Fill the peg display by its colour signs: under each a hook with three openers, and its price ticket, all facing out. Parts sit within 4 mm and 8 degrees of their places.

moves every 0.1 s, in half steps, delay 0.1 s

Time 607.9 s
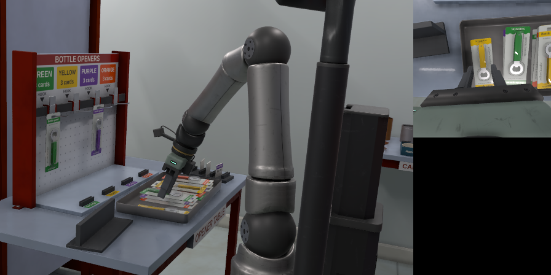C511 R477610591467594508524500597041e532503520

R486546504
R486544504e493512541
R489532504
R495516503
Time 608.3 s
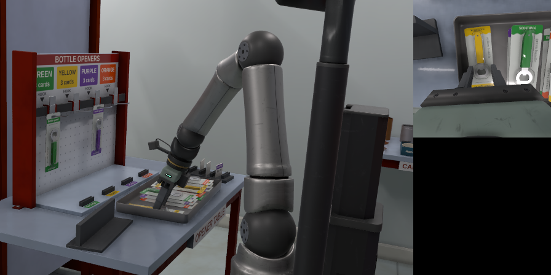C511 R474619592467594508523500597041e530505528

hold
hold
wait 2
R503494500
R506484499
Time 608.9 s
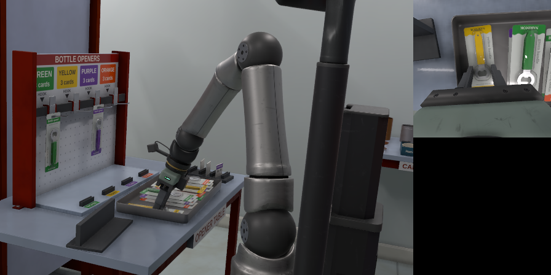C511 R474621592467594508523500597041e530505530

R508468499
R507458498500498500500
R493458499
R479464504500496500500
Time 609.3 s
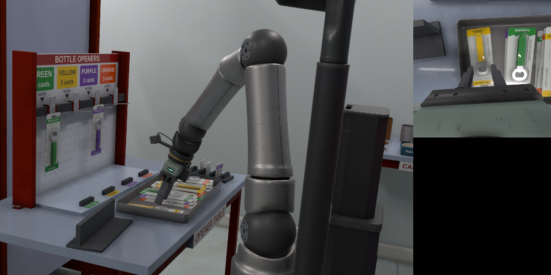C511 R475614592467594508523500597041e531504525

R479472504
R487482503
R493492502
hold
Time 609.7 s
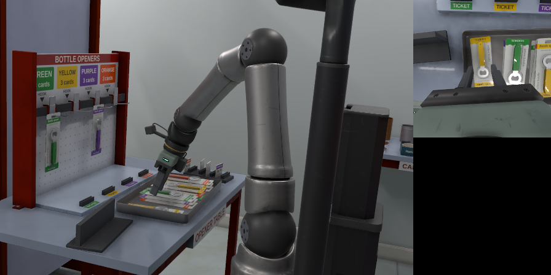C511 R471608592467594507521500598041e531503524

R497500500
hold
hold
hold
R500504500
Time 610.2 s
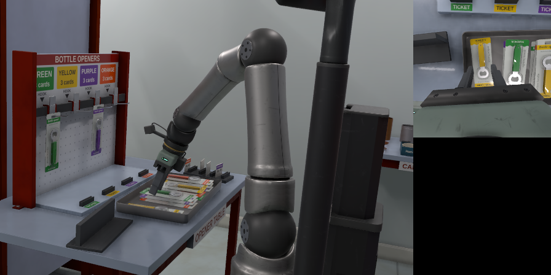C511 R471608593467594507521500598041e531503524

R497512500
R489528501
R483540502
R482546503
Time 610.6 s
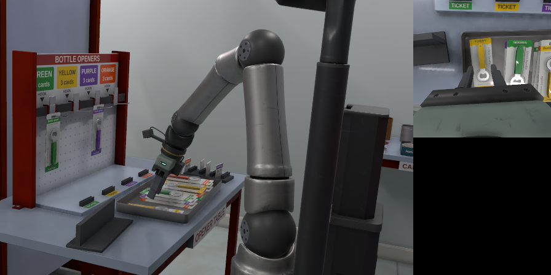C511 R469612593467594507521500598041e530504526

R485546503
R489532501
R494516501
R497506500
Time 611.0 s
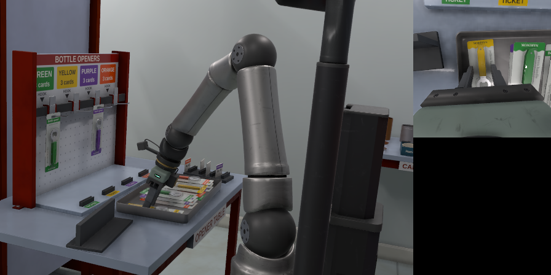C511 R466620593467594507521500598041e527507533

R499502502500498500500
hold
hold
R500500500500500500460
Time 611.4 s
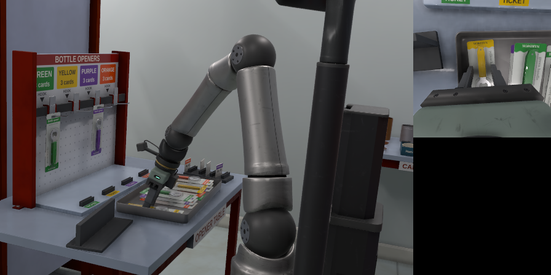C511 R466621593467594507520500598041e527507534

hold
hold
hold
R500498500
R500490500
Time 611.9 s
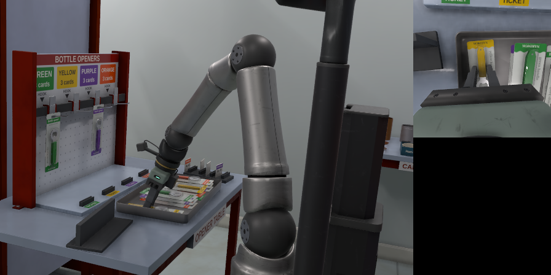C511 R466621593467594507520500598022e527507534

R500478500
R500452500500502500500
R497424500497504500500
R492414504486514504500
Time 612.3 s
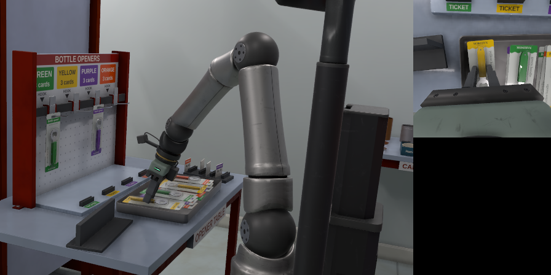C511 R466613593466594507521500598022e528506530

R484422507471528507500
R470442515452548512500
R459464519437564518500
R453478524428572522500
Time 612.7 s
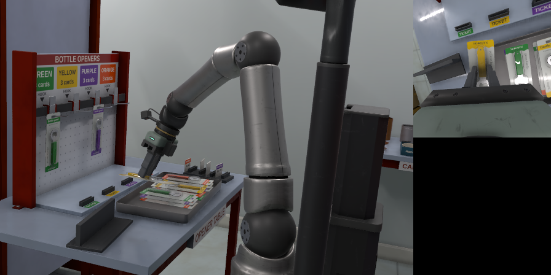C511 R462598595462592495541522588022e528505529

R450478527426574522500
R447478527426576522500
R449478531426576522500
R451476532426576522500e507518536
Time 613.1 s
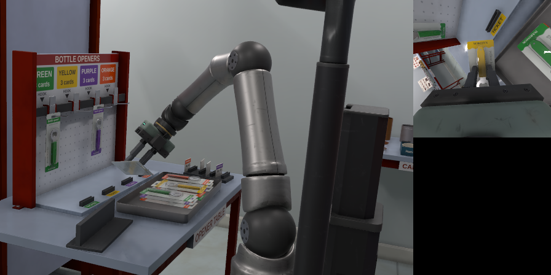C511 R450592601435572475569570519022e526511543

R451476535426576522500e509512528
R453476536426578522500
R450478540424578521500
R455478540424576521500
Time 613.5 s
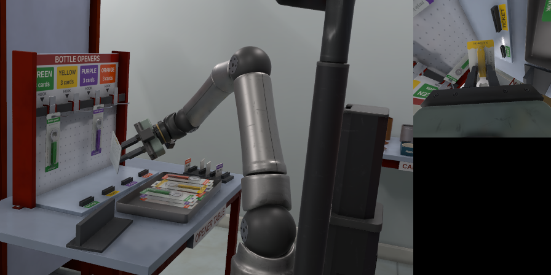C511 R440588608414549483550570450022e527514549

R453480542427576521500
R452482544430574520500
R449486541434570519500
R451490535449554513500
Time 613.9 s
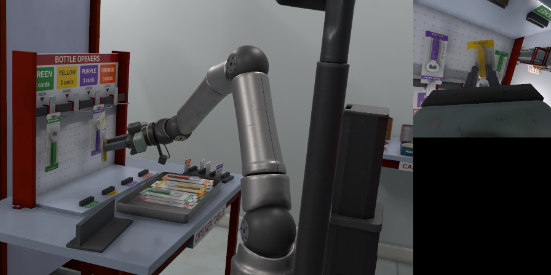C511 R429583619407532517491524403022e525513548

R456494526465536508500
R472498516483518505500
R485498506496506502500
R494498501
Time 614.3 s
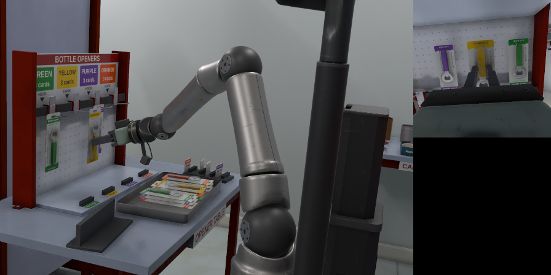C511 R421582625410532531467500405022e521514547

hold
R498500499500500500500
R500500500
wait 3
R496502502
R495502503
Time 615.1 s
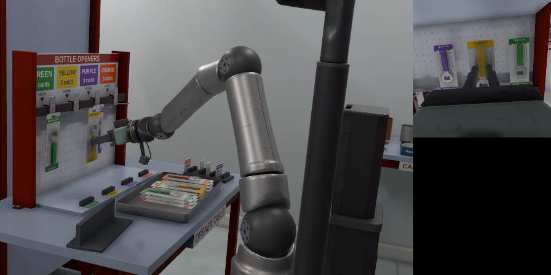C511 R420582625410532531467500406022e521514547

R491502505
R486502504
R482504506
R482504506
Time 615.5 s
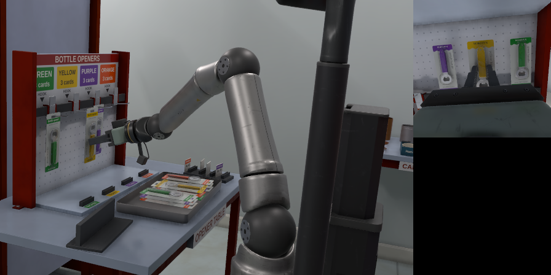C511 R418582626410532531467500406022e520515549

R478504508
R475504508
R472504509
R472502509
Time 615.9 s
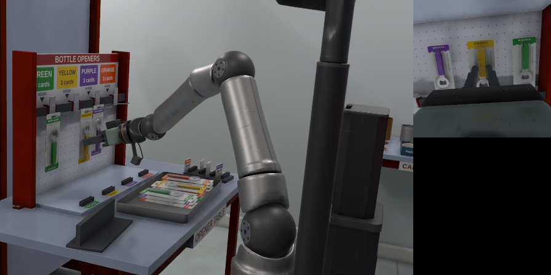C511 R413583627410532531467500406022e517517551

R477502510
R481502508
R486502504
R490502502
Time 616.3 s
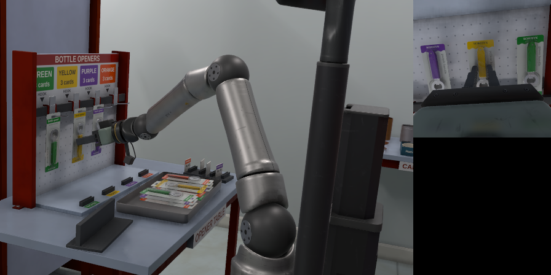C511 R408584629410532531467500406022e514520554

hold
hold
hold
hold
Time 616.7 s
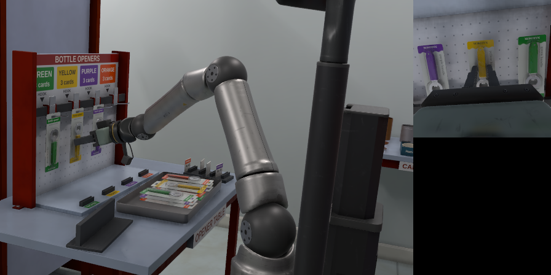C511 R407584630410532531467500406022e514521554

R502500501501500498518
hold
R500500500
hold
R501500498
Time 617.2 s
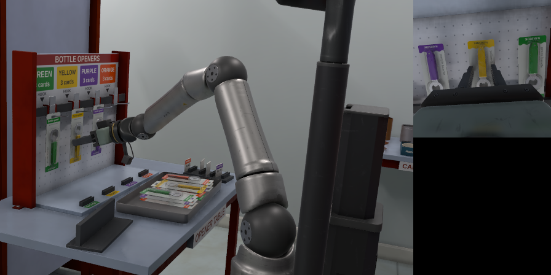C511 R407584630411532532467501406040e514520554

R507500498
R518500494
R543500485
R566500476
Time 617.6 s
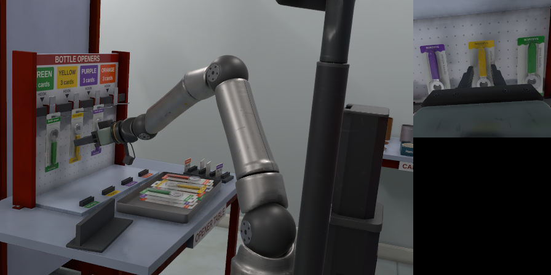C511 R409584629411532532467501406040e515520553

R578500473506496499500
R577504472513486497500
R567508477529470490500
R556514481545452482500
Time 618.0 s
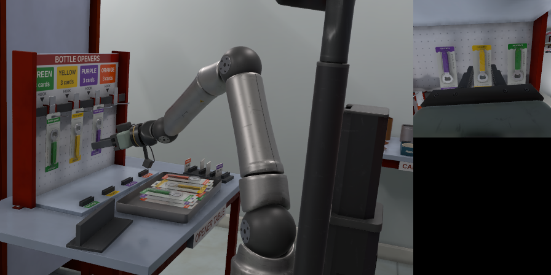C511 R425584623410531529471506404040e522514547

R553518481559438478500
R558520480568428476500e520514526
R560522479571424475500
R562526483571424475500
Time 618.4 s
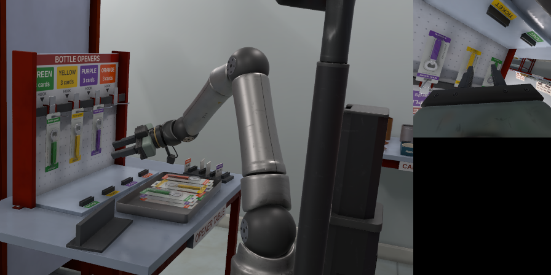C511 R435587619407537507509542410040e526515550

R564526485573424474500
R565526486573424474500
R566526489573424474500
R566526491573424474500
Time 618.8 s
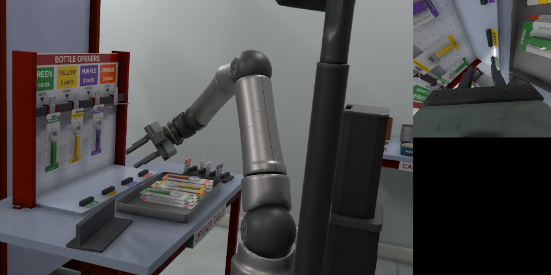C511 R451593615423560481563573473040e528516552

R566524494571426475500
R567522497571426475500
R565522499571426475500
R562520499571428475500
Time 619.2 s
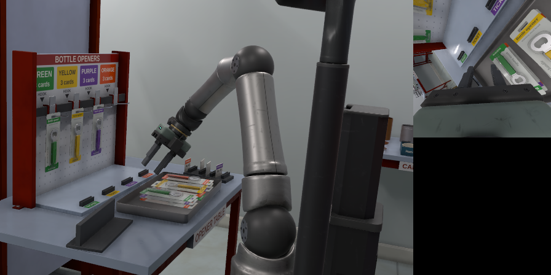C511 R464598614444581482571558541040e528512546

R556516501563436476500
R546512501551448482500
R527508501533466488500
R513502500516484493500
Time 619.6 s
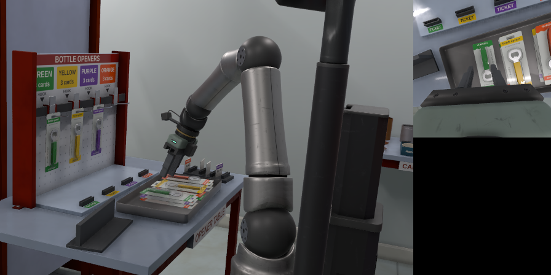C511 R477602614464593504542512590040e531507535

R503502500505494497500
hold
R500500500500500500500
hold
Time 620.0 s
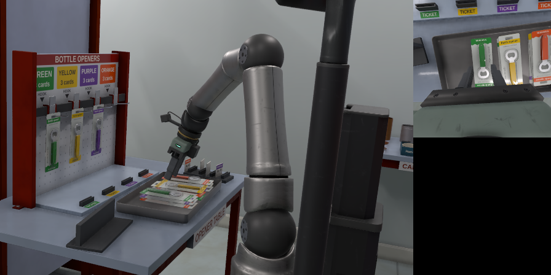C511 R480602614468594511530500595040e531506533

hold
R499504502
R496512502
R492526504
R487540503
R485548506
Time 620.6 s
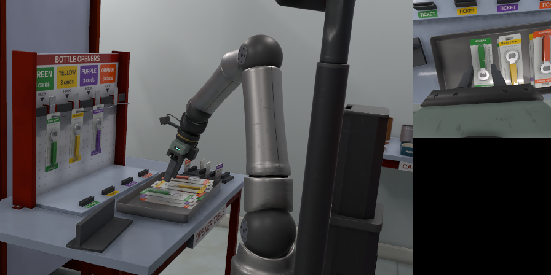C511 R479605614468594510531500595040e530507535

R485544506502500501500
R491532505
R496516502
hold
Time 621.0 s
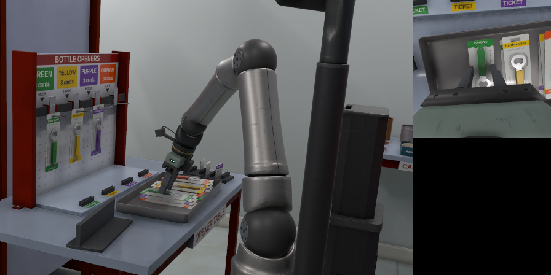C511 R476614615467594511531500595040e529510541

hold
R500500500
hold
R500500500500500500460
hold
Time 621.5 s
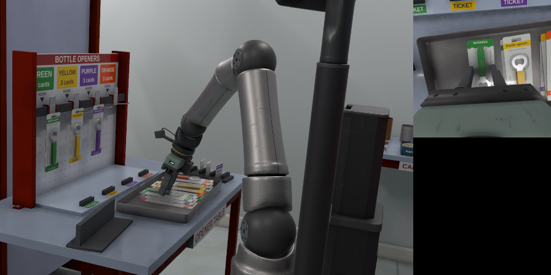C511 R476615615467594511531500595040e528510541

hold
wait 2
R500494500
R500482500
R497458497497504500500
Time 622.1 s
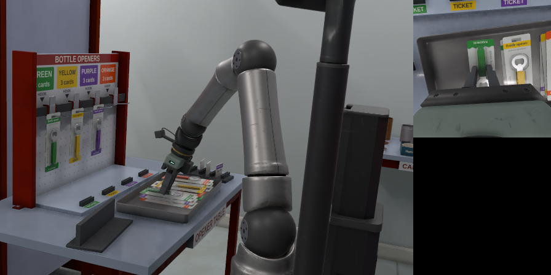C511 R476615615467594511531500595022e528510541

R492436494490510502500
R479430488477522507500
R463438483462538513500
R446458475447556519500
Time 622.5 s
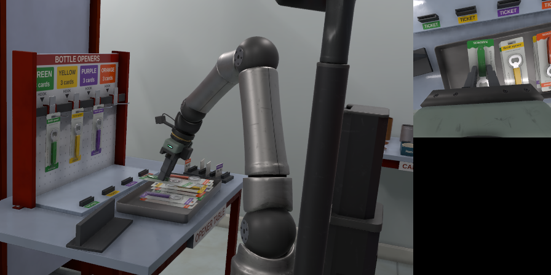C511 R474602614466594506539509592022e529508537

R435474469436566523500
R430480469432570524500
R429480471430572526500
R429478471430572526500
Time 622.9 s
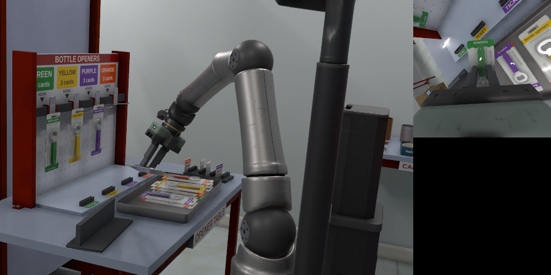C511 R460595608449585484570551550022e526510541

R429478474429572525500
R429478476429572525500
R429478479432572524500e508494491
R431476480432574524500
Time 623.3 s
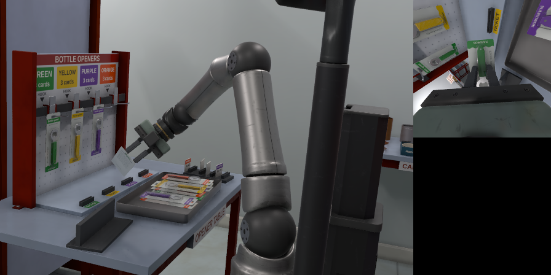C511 R444590602424562480565572475022e526511543

R434478483430574523500
R433480482429572525500
R433480484432572524500
R432482489436570523500
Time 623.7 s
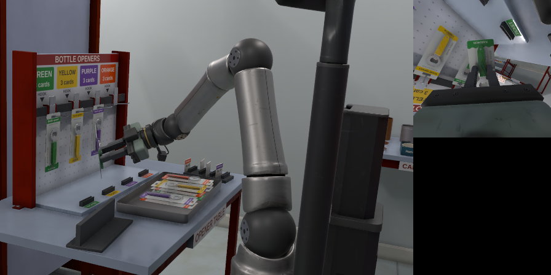C511 R429585598408540500521549415022e526509538

R431486493441562519500
R440490498455546515500
R452494502471530510500
R469496503486516504500
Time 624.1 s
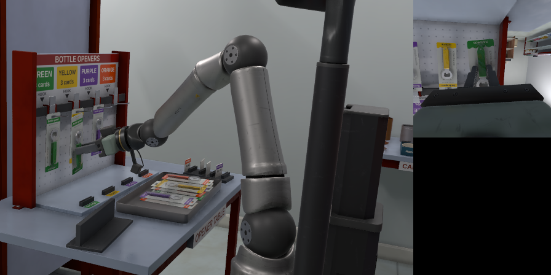C511 R414582596409532527474507404022e522508533

R486500502
R496498502
hold
hold
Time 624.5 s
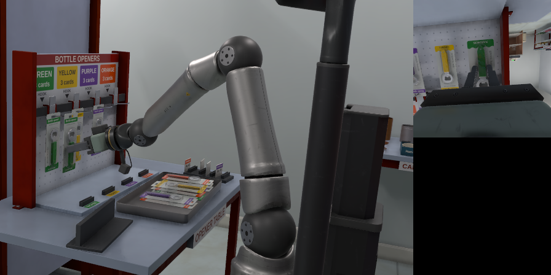C511 R410582597411532531467500406022e519508533

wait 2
R499500502
R495500503
R489500504
R486500504
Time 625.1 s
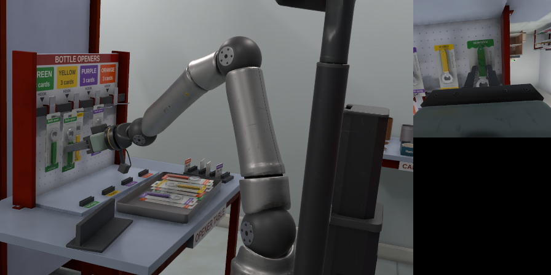C511 R409582597411532531467501406022e519509534

R483504505
R482506506
R479504506
R478502508
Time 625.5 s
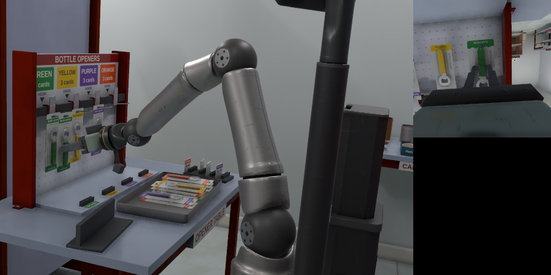C511 R405582598411532531467501405022e517510536

R477502510
R479502506
R483502505
R492504504
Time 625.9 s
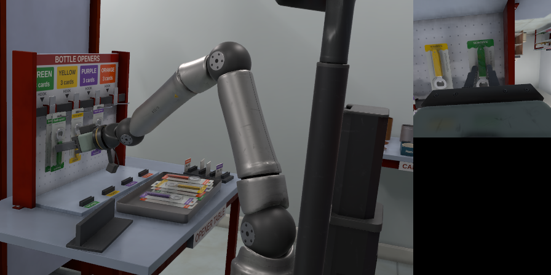C511 R401583600411532531467501405022e514512539

R497502503
hold
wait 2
R500500500500500500518
hold
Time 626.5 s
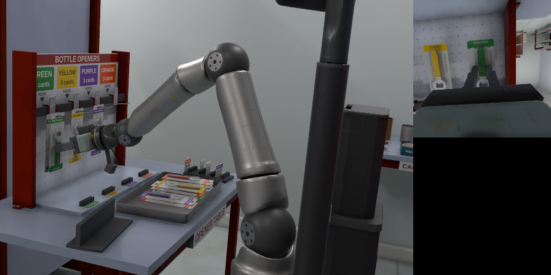C511 R400583600411532531467501406022e513513539

hold
hold
R504500498
R511500496
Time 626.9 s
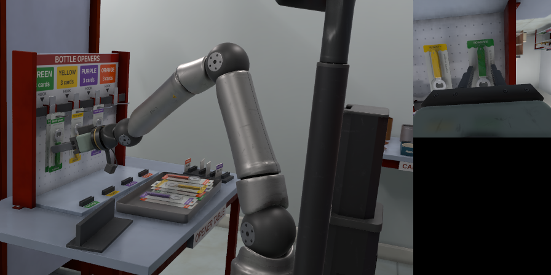C511 R400583600411532531467501406040e513513539

R529498490
R553500481
R567500477503498500500
R568504480510490498500
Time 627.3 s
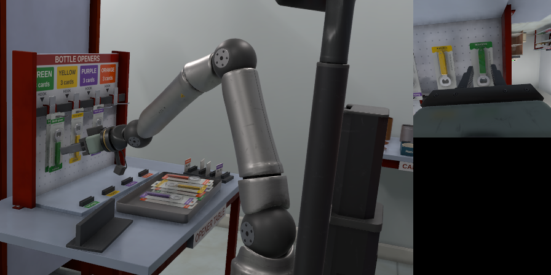C511 R409583597411532531467501405040e517510536

R566508489523476493500
R561512501540458486500
R559518509555442480500
R562524512566432476500e519512541
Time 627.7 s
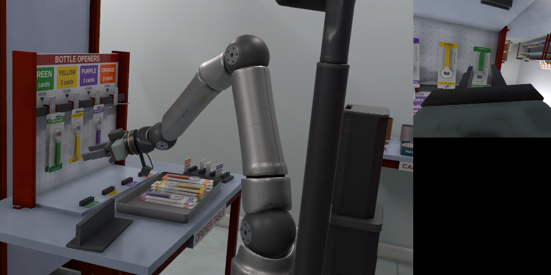C511 R423585596407533517491525404040e523507533

R568526514571426475500
R573526515571424475500
R574530516571426475500
R575528519571426475500
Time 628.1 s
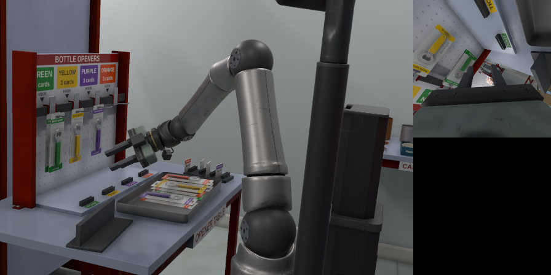C511 R438591599414549488546566440040e527510541

R575528522571426475500
R576530523571426475500
R577528526571426475500
R576526527571426475500
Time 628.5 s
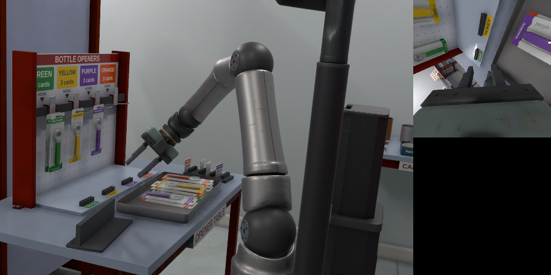C511 R455597603435573479572568514040e527511544

R577526529570428474500
R576524530571428475500
R569522530567432477500
R558518526558442480500
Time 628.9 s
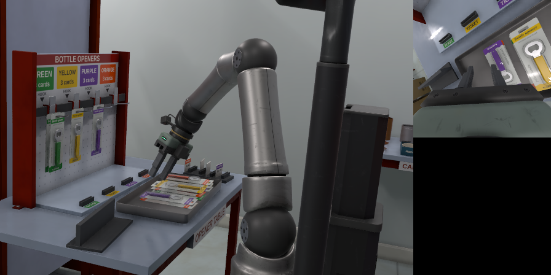C511 R472603610459591495554528579040e529509540

R541512520541458484500
R522506510522476492500
R509504505510490498500
R503502503504498498500
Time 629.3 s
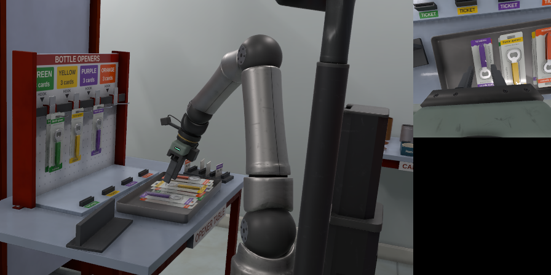C511 R480605613467594510531501595040e530507535

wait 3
R500500500
hold
hold
R499504502
R496512502500498500500
